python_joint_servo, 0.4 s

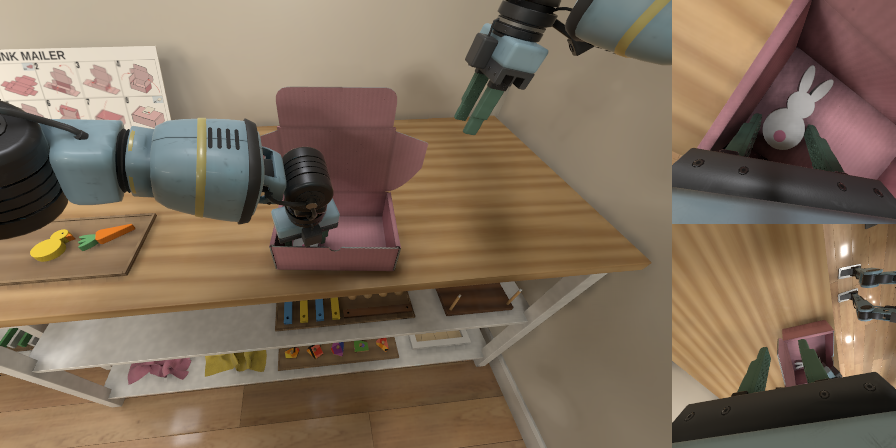R joints 135 27 -91 55 -72 98 -58, 641 -221 253, 0 18 -98, -100 1 0, 40. L joints 126 14 -113 88 -97 71 -82, 565 64 21, 23 10 -97, 37 -93 -1, 61. Torso joints 385. Base. Head 0 47. Camera 202 0 468, 68 0 -73, 0 -100 0
right.servo_j([2.355, 0.471, -1.594, 0.962, -1.262, 1.713, -1.021])
right.gripper.move(0.040)
left.servo_j([2.202, 0.247, -1.975, 1.544, -1.692, 1.238, -1.429])
left.gripper.move(0.061)
torso.move(0.385)
base.move(0.000, 0.000, 0.000)
head.move(-0.001, 0.821)

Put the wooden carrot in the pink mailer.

right.servo_j([2.362, 0.471, -1.603, 0.963, -1.254, 1.712, -1.027])
left.servo_j([2.275, 0.256, -1.965, 1.567, -1.627, 1.267, -1.440])
head.move(-0.002, 0.819)
